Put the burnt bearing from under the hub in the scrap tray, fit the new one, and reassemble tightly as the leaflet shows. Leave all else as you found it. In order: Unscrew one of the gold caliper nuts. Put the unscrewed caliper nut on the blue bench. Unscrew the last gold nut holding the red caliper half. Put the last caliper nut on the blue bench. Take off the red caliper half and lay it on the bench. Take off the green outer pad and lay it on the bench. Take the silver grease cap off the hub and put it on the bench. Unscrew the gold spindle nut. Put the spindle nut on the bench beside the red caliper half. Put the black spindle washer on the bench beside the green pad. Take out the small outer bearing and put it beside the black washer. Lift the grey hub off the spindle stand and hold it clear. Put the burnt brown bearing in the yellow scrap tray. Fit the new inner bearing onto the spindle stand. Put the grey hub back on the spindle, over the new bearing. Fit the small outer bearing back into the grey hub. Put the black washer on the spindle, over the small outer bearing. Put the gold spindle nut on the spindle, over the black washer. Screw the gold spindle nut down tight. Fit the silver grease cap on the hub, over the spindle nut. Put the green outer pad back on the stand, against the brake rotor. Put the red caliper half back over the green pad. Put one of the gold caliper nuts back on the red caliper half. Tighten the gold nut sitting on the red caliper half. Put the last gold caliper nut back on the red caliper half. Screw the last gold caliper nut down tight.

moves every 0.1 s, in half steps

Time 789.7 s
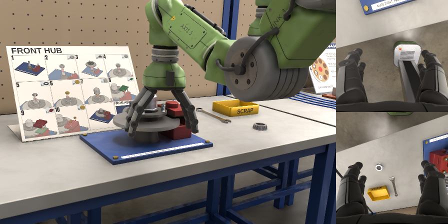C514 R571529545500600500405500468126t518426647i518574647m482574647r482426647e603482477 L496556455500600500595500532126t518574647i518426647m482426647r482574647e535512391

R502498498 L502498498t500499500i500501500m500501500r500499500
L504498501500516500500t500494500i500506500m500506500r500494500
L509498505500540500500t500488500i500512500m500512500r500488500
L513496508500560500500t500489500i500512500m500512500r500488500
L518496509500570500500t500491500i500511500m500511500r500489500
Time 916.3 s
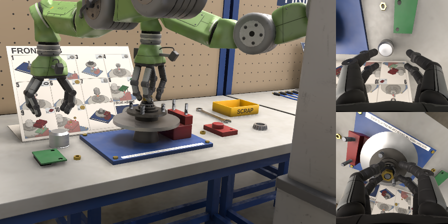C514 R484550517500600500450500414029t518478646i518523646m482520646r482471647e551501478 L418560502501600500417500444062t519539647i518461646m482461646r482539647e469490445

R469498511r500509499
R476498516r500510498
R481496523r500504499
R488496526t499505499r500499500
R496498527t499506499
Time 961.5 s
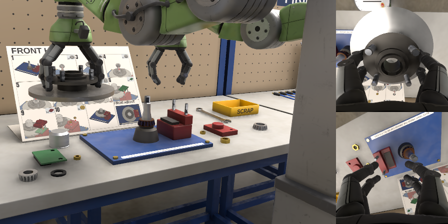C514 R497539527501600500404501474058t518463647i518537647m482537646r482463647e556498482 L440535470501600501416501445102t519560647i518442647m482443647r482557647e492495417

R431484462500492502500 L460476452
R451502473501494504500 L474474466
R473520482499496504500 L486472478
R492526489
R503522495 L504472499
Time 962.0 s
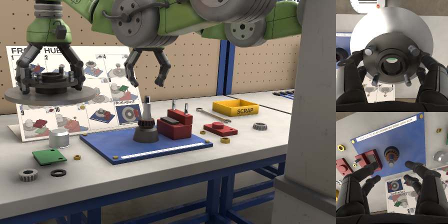C514 R483541520501600500405501469058t518463647i518537647m482537646r482463647e548498482 L432535462501600500416501445102t519560647i518442647m482443647r482557647e490496415

R508512499 L506474501
hold
hold
hold
hold
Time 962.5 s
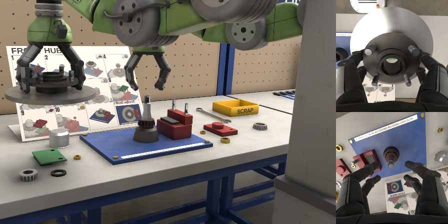C514 R483543520500600500405500469058t518463647i518537647m482537646r482463647e548499482 L432535462500600500416500445102t519560647i518442647m482443647r482557647e490496415

hold
hold
hold
hold
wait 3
R508496497 L508476499
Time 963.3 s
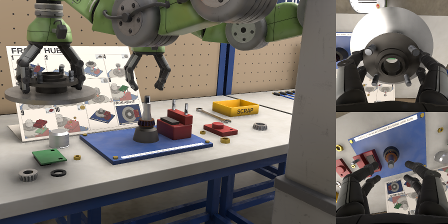C514 R483543520500600500405500469058t518463647i518537647m482537646r482463647e548499482 L432535462500600500416500445102t519560647i518442647m482443647r482557647e490496415

R510494496 L510476500
hold
hold
R508496499
hold
R508502499502498500500 L506476497
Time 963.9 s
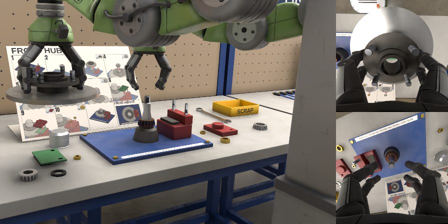C514 R484543520500600500405500469058t518463647i518537647m482537646r482463647e549499481 L432535462500600500416500445102t519560647i518442647m482443647r482557647e490496415

R510514498
R510528496
R510546496
R508560497500500502500
R508566499
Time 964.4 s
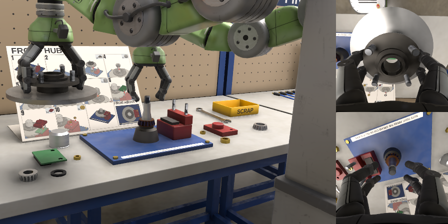C514 R484553520501600500405501468058t518463647i518537647m482537646r482463647e550505481 L433535462500600500416500445102t519560647i518442647m482443647r482557647e491496415

R506566499
R506558497
R506548497
R508532497
R508518499
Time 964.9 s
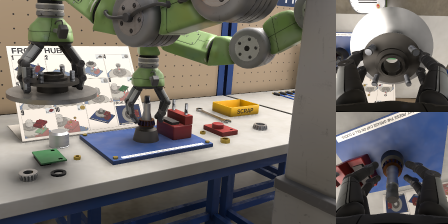C514 R484568520501600500405501468058t518463647i518537647m482537646r482463647e551510480 L432535462500600500416500445102t519560647i518442647m482443647r482557647e491496415

hold
hold
R506496497
hold
Rt500504500i500496500m500496500r500504500
R506496499t500510500i500491500m500491500r500510500
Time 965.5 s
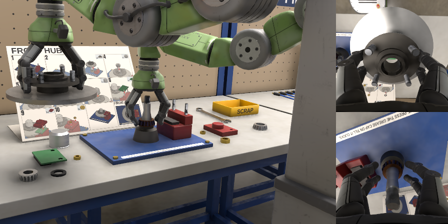C514 R484569520500600500405500468057t518463647i518536647m482536646r482464647e552510480 L432535462500600500416500445102t519560647i518442647m482443647r482557647e491496415

Rt500512500i500488500m500488500r500512500
Rt500512500i500488500m500488500r500512500
Rt500511500i500488500m500488500r500511500
Rt500503499i500495499m500496499r500505499
Rt500509496i500487495m500487495r500512495
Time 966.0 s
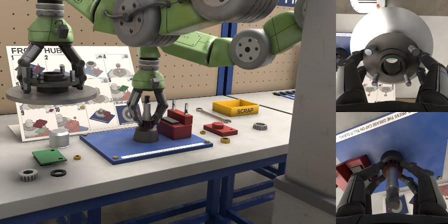C514 R484569520500600500405500468033t518476648i518525647m482525647r482476647e551510480 L432535462500600500416500445102t519560647i518442647m482443647r482557647e491496415

Rt500515493i500478491m500478491r500521491
Rt500516494i500476491m500476491r500522491
Rt500512496i500482494m500482494r500517494
Rt500510497i500485495m500485495r500514496
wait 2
R506480497r500514495
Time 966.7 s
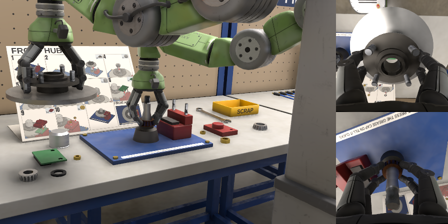C514 R484569520500600500405500468031t519477646i518524646m482524646r482477646e552510480 L432535462500600500416500445102t519560647i518442647m482443647r482557647e491496415

R506462499
R508438497
R508418497
R506406497t499512496i500482494m500483494r500517494
R506406499t499514495i500480493m500480493r500519493
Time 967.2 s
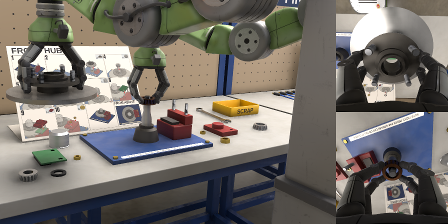C514 R485550520500600501405500468031t519477646i518524646m482523646r482477646e551506480 L433535462500600500416500445102t519560647i518442647m482443647r482557647e491496415

R506412499t500515494i500477491m500478491r500521491
R508422499r500521492
R519446507500498500500
R533470519500496500500m500478492e510474511 Le493488505
R557496538500494498500
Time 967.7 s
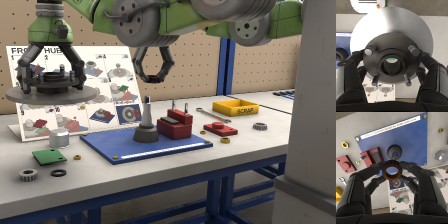C514 R488536524500600501406500466030t519478646i518524646m482523646r482478646e551497482 L432535462500600500416500445102t519560647i518442647m482443647r482557647e491496415

R575510553500494500500
R589522561500492500500
R591520565500490500500
R591524565500490500500
R591522567500492500500
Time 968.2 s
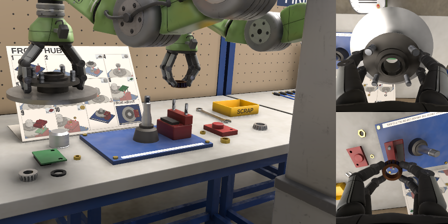C514 R510543541499600500409499459030t519478646i518524646m482523646r482478646e561500485 L433535462500600500416500445102t519560647i518442647m482443647r482557647e491496415

R591522565502492500500
R591522567502490500500
R591522567502490498500
R593522566500490498500
R593522566502492500500
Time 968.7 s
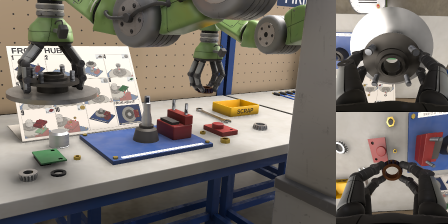C514 R533550559500600500413500451030t519478646i518524646m482523646r482478646e569502492 L432535462500600500416500445102t519560647i518442647m482443647r482557647e490496415

R591524565502492500500
R587520563502490500500
R582518560502490500500
R573516549502494500500
R559512539502496500500
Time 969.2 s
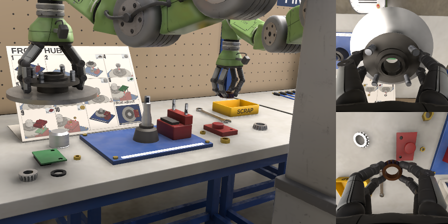C514 R553556575500600500417500445030t519478646i518524646m482523646r482478646e576501501 L433535462500600500416500445102t519560647i518442647m482443647r482557647e490496415

R541506526502496502500
R527502514
R517500505
R508498499t499515495i501478491m501478492r501521492
Ri501478491m501478492r501521492
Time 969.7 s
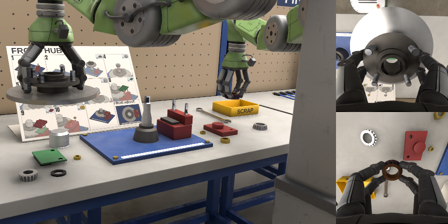C514 R557557579500600500418500443030t519478646i518524646m482523646r482478646e577501504 L433535462500600500416500445102t519560647i518442647m482443647r482557647e490496415

Ri501478491m501478492r501521492
Ri501478492m501478492r501521492
Ri501478492m501478492r501521492
Ri501478492m501478492r501521492
R504498497i501478492m501478492r502521493
Ri502478492m502478492r502521493
Ri502478492m502478492r502521492
Ri502478492m502478492r502521492
Ri502478492m502478492r502521492
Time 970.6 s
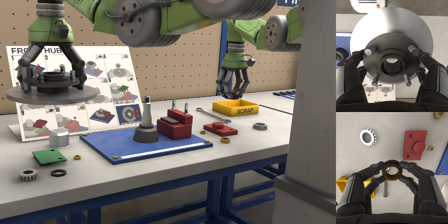C514 R557557579500600500418500443030t519477646i518524646m482523646r482478646e577501504 L433535462500600500416500445102t519560647i518442647m482443647r482557647e490496415

Ri502478492m502478492r502521492 B502498500
Ri502478492m502478492r502521492 B509491499
Ri502478492m502478492r502521492 B518481499
Ri502478492m502478492r502521492 B527471498
Ri502478492m502478492r502521492 B534463497
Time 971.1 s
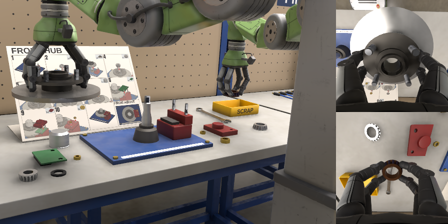C514 R558556587500600501417501444030t519477646i518524646m482523646r482478646e579501514 L434535470500600501416501445102t519560647i518442647m482443647r482557647e492496425

Ri502478492m502478492r502521492 B540457497
Ri502478492m502478492r502521492 B543454497
Ri502478492m502478492r502521492 B543453497
Ri502478492m502478492r502521492 B540456497
Ri502478492m502478492r502521492 B536461498
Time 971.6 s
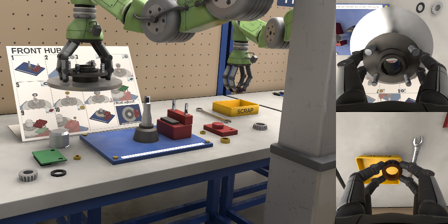C514 R569558621500600500417500445030t519477646i518524646m482523646r482478646e588501544 L443535506500600500416500446102t519560647i518442647m482443647r482557647e500496457

Ri502478492m502478492r502521492 B530468498
Ri502478492m502478492r502521492 B522476498
Ri502478492m502478492r502521492 B513486499
Ri502478492m502478492r502521492
Ri502478492m502478492r502521492
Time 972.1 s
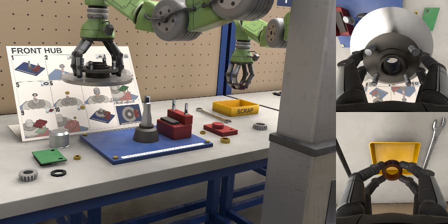C514 R573558636499600500416500445030t519477646i518524646m482523646r482478646e592501558 L447535522500600500415500447102t519560647i518442647m482443647r482557647e504496472

Ri502478492m502478492r502521492
Ri502478492m502478492r502521492
Ri502478492m502478492r502521492
R507502505i502478492m502478492r502521492
Ri502478492m502478492r502521492
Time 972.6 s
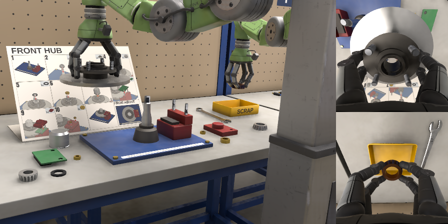C514 R572557634500600500416500445030t519477646i518524646m482523646r482478646e592501559 L446535519500600500415500447102t519560647i518442647m482443647r482557647e503496472

Ri502478492m502478492r502521492
Ri502478492m502478492r502521492
Ri502478492m502478492r502521492
Ri502478492m502478492r502521492 L505476493
R503506495i502478492m502478492r502521492
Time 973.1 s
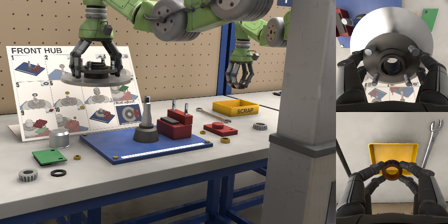C514 R573557634500600501416500445030t519477646i518524646m482523646r482478646e592501558 L447535520500600500415500447102t519560647i518442647m482443647r482557647e504496472

R504518499i502478492m502478492r502521492
R504530501i502478492m502478492r502521492
R504536499500500500500i502478492m502478492r502521492
R504532497i502478492m502478492r502521492
R503520495i502478492m502478492r502521492
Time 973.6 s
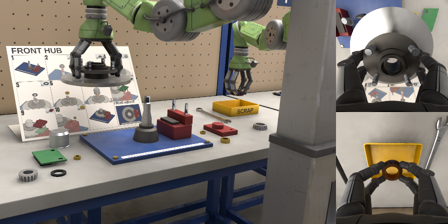C514 R572565635500600500417500445030t519477646i518524646m482523646r482478646e592503559 L447535520500600500415500447102t519560647i518442647m482443647r482557647e503496472

Ri502478492m502478492r502521492
R505498495i502478492m502478492r502521492
Ri502478492m502478492r502521492
Rt499515495i503478492m503478492r503521492
Ri503478492m503478492r503521492
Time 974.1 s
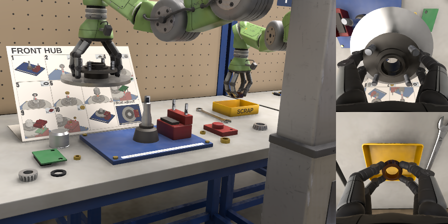C514 R572567634500600500417500445030t519477646i518524646m482523646r482478646e592504558 L446535520500600500415500447102t519560647i518442647m482443647r482557647e503496472

Ri503478492m503478492r503521492
R506498497i503478492m503478492r503521492
Ri503478492m503478492r503521492
Ri503478492m503478492r503521492
Ri503478492m503478492r503521492
Ri503478492m503478492r503521492
Ri503478492m503478492r503521492
Ri503478492m503478492r503521492
Ri503478492m503478492r503521492
Ri503478492m503478492r503521492
R508496497i503478492m503478492r503521492
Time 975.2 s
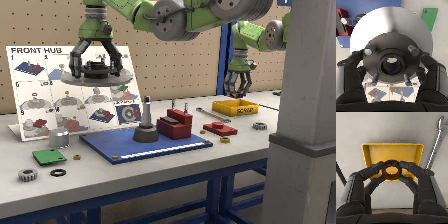C514 R572567634500600500417500445030t518477646i518523646m482523646r482478646e592504558 L447535520500600500415500447102t519560647i518442647m482443647r482557647e503496472

R506500499i503478492m503478492r503521492
R502510502i503478492m503478492r503521492
R499526504i503478492m503478492r503521492
R500542502i503478492m503478492r503521492
R504552497i503478492m503478492r503521492
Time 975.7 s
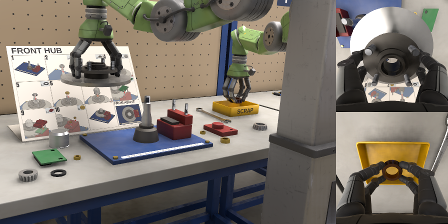C514 R571574635500600500417500445030t518477646i518523646m482523646r482478646e591505560 L447535520500600500415500447102t519560647i518442647m482443647r482557647e504496472

R506550497i503478492m503478492r503521492
R506540497i503478492m503478492r503521492
R506526497i503478492m503478492r503521492
R506512497i503478492m503478492r503521492
R506502497i503478492m503478492r503521492
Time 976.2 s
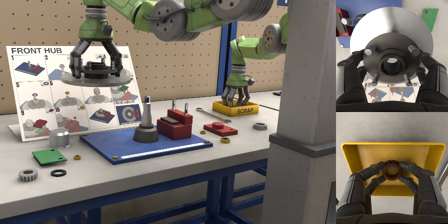C514 R571582635500600500417500445030t518477646i518524646m482523646r482478646e591507561 L447535520500600500415500447102t519560647i518442647m482443647r482557647e504496472

Ri503478492m503478492r503521492
Ri503478492m503478492r503521492
Ri503478492m503478492r503521492
Rt499509497i502486496m502487496r502513496
Rt500502500i500498500m500498500r500502500
Rt500499500i500501500m500501500r500499500
R506500497t500499500i500501500m500501500r500499500
Rt500498500i500501500m500501500r500498500
Rt500498500i500502500m500502500r500498500
Rt500492500i500508500m500508500r500492500
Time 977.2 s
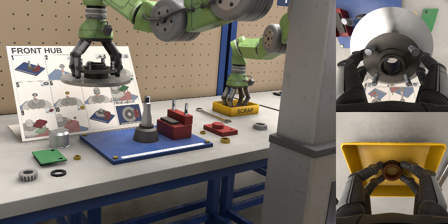C514 R571583635500600500417500445037t518474646i518527646m482526646r482474646e591507561 L446535520500600500415500447102t519560647i518442647m482443647r482557647e503496472

Rt500490500i500511500m500511500r500488500
Rt500493500i500507500m500508500r500491500
Ri500505500m500504500r500496500
Ri500501500
hold
R504492497
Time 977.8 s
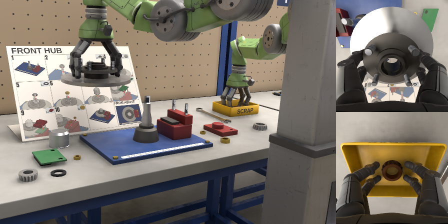C514 R571583635500600500416500445054t518466646i518535646m482535646r482465646e591507561 L447535520500600500415500447102t519560647i518442647m482443647r482557647e504496472

R504480497
R506464497
R506444497
R500434488498504500500
R492438473498514500500
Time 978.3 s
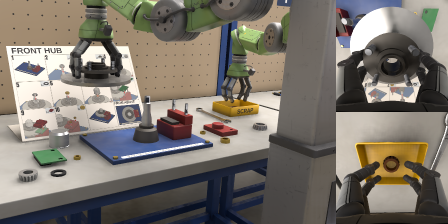C514 R571571634500600500415500447054t518466646i518535646m482535646r482465646e591505559 L447535520500600500415500447102t519560647i518442647m482443647r482557647e503496472

R483446454498524500500
R472448436500536500500
R466448426500542500500
R468450424498542500500
R471454432498538502500
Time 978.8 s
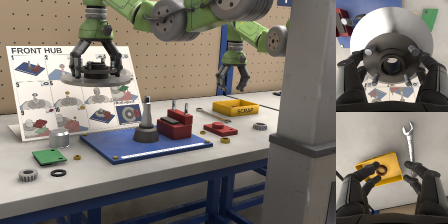C514 R562557617500600501403501478054t518466646i518535646m482535646r482465646e590508546 L446535520500600500415500447102t519560647i518442647m482443647r482557647e503496472

R477464445498530502500
R484474460496522501500
R490482473496516501500
R497488482498510500500
hold
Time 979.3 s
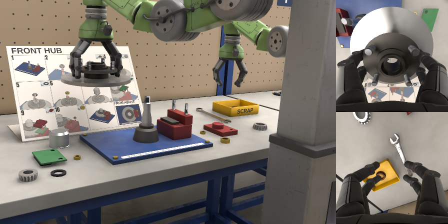C514 R558552609500600501400500494054t518466646i518535646m482535646r482465646e590508541 L446535520500600500415500447102t519560647i518442647m482443647r482557647e503496472

hold
hold
hold
R506498497 B496504500
B488512500
B478522500
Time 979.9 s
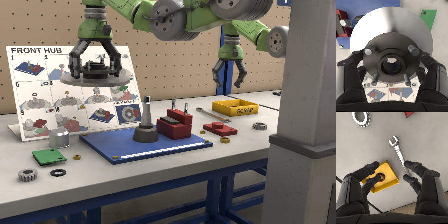C514 R557553607500600499400500494054t518466646i518535646m482535646r482465646e589508538 L446535518500600500415500447102t519560647i518442647m482443647r482557647e503496469

B468531500
B461538500
B457542501
B455543501
B456542500
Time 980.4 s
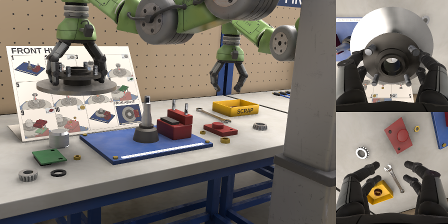C514 R551551574500600501400500493054t518466646i518535646m482535646r482465646e584508509 L440535484500600501415501447102t519560647i518442647m482443647r482557647e498496441

B461539500
B467533500
B475525500
B485515500
hold
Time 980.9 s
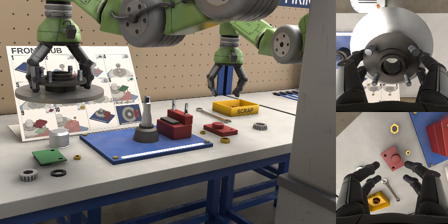C514 R547552556500600501400500493054t518466646i518535646m482535646r482465646e579508489 L436535466500600501415501447102t519560647i518442647m482443647r482557647e493496420

hold
hold
hold
hold
hold
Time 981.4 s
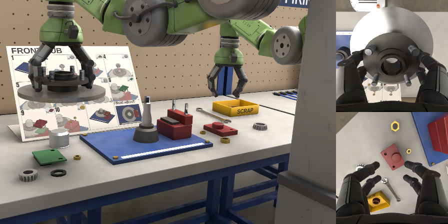C514 R547552558500600500400500493054t518466646i518535646m482535646r482465646e580508488 L436535468500600500415500447102t519560647i518442647m482443647r482557647e493496419

hold
hold
hold
hold
R519506507500498500500t500498500i500501500m500501500r500499500 L508476501
